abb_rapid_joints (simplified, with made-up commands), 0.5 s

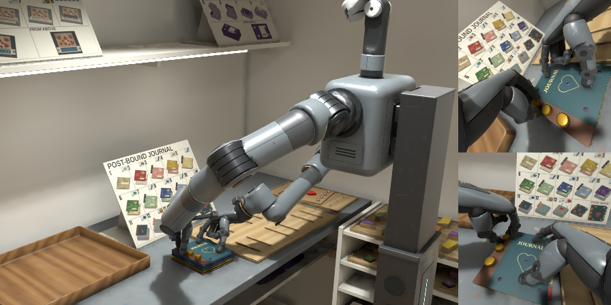R joints 37 12 -88 83 -10 -60 133, 450 182 46, 9 51 -85, 97 -23 -4, 51, tips 20 1 124, 28 92 126, 6 44 74, -13 41 65. L joints 27 73 -68 88 -65 15 126, 494 263 50, 3 -2 -100, -75 66 -4, 15, tips 12 -31 123, 25 -63 124, 6 -62 123, -13 -41 64. Torso joints 777. Base. Camera -516 1480 806, 55 -79 -27, -82 -58 3
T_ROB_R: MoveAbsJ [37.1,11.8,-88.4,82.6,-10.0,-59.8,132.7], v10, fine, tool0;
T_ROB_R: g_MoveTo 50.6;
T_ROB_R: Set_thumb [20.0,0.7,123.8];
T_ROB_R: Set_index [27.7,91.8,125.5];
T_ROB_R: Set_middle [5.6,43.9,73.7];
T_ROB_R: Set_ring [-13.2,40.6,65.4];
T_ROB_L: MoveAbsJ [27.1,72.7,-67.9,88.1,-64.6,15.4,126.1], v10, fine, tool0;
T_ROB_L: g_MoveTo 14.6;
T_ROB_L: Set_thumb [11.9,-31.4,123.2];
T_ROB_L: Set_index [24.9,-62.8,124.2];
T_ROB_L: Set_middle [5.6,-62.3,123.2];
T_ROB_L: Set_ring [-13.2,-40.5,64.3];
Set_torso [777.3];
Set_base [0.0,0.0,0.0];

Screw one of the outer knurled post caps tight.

T_ROB_R: MoveAbsJ [36.9,11.2,-88.8,81.1,-10.0,-59.7,132.8], v20, fine, tool0;
T_ROB_R: g_MoveTo 52.4;
T_ROB_R: Set_thumb [16.5,-0.6,123.5];
T_ROB_R: Set_index [27.5,92.9,125.3];
T_ROB_R: Set_middle [5.6,43.9,73.8];
T_ROB_R: Set_ring [-13.2,40.6,65.5];
T_ROB_L: MoveAbsJ [31.7,74.1,-74.2,89.4,-69.1,10.6,137.1], v60, fine, tool0;
T_ROB_L: g_MoveTo 0.4;
T_ROB_L: Set_thumb [19.7,-44.6,120.2];
T_ROB_L: Set_index [24.8,-56.5,122.9];
T_ROB_L: Set_middle [5.6,-59.1,123.3];
T_ROB_L: Set_ring [-13.2,-40.6,58.7];
